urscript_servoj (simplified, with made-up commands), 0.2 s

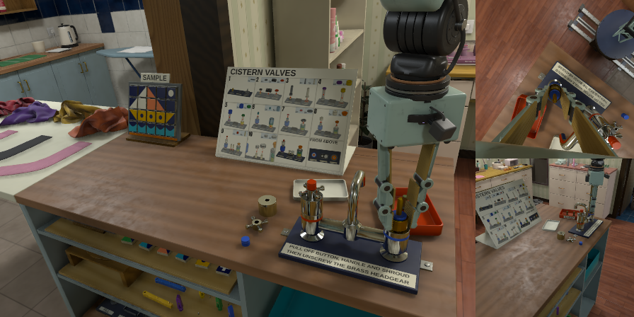R joints 24 45 103 0 33 -52, 745 -313 972, 0 0 -100, -48 88 0, 32. Torso joints 220. Camera 141 -331 1399, 77 45 -46, 46 -88 -10
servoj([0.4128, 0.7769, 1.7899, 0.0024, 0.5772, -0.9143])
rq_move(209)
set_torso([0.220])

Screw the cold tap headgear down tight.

servoj([0.4131, 0.7788, 1.7881, 0.0042, 0.5765, -0.5410])
rq_move(223)
